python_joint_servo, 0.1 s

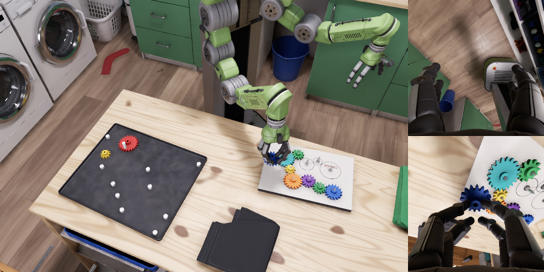R joints 4 -1 44 89 102 162 32, 529 -252 109, 24 -10 -97, 38 93 -1, 17, tips 18 -16 146, 18 16 146, -18 11 145, -18 -11 145. L joints 26 -35 91 61 71 -160 135, 398 350 97, 0 0 -100, 0 -100 0, 126, tips 18 74 147, 18 -74 147, -18 -74 147, -18 74 147. Torso joints 637. Base. Camera 1037 -808 1148, -55 30 -78, 52 85 -4
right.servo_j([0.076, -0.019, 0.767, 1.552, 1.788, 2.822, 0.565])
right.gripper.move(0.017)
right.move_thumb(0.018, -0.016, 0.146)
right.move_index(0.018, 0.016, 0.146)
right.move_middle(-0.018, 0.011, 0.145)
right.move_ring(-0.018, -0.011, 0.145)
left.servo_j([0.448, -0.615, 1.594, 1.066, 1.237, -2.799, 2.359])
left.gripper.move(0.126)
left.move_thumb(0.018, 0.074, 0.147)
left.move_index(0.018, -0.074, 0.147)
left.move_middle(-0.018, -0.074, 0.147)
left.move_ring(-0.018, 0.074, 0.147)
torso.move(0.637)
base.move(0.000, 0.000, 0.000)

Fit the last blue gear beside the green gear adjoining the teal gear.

right.servo_j([-0.010, 0.056, 0.701, 1.538, 1.820, 2.793, 0.604])
right.gripper.move(0.002)
right.move_thumb(0.018, -0.014, 0.145)
right.move_index(0.018, 0.012, 0.145)
right.move_ring(-0.018, -0.012, 0.145)
left.servo_j([0.449, -0.615, 1.594, 1.066, 1.238, -2.799, 2.359])
